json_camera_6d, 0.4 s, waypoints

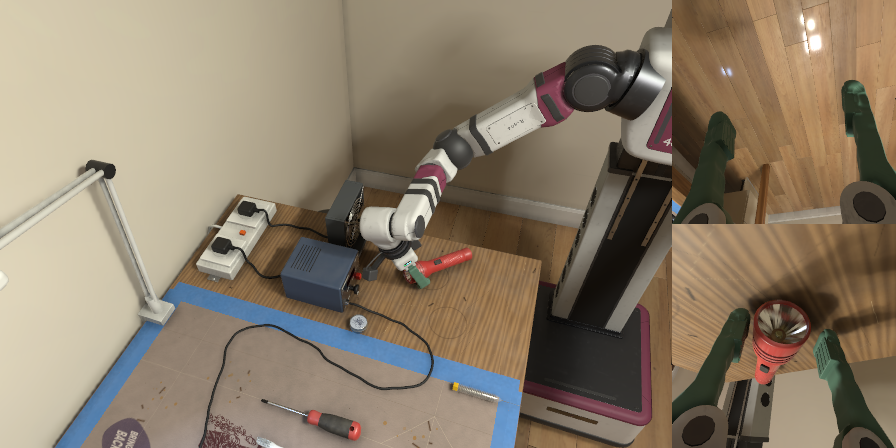R 177 102 1165, 44 48 76, -36 -68 64, 62. L 710 366 725, 8 69 72, 93 21 -30, 100. Camera 1703, -8 -69 -72
{"right": {"position": [0.177, 0.102, 1.165], "rotation": [-0.823, 0.554, 0.124, -0.359, -0.677, 0.642], "gripper": 0.062}, "left": {"position": [0.710, 0.366, 0.725], "rotation": [0.358, -0.695, 0.623, 0.930, 0.209, -0.302], "gripper": 0.100}}

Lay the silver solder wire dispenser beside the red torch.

{"right": {"position": [0.169, 0.090, 1.145], "rotation": [-0.825, 0.551, 0.121, -0.359, -0.678, 0.642], "gripper": 0.062}, "left": {"position": [0.710, 0.366, 0.724], "rotation": [0.358, -0.695, 0.623, 0.930, 0.209, -0.302], "gripper": 0.100}}
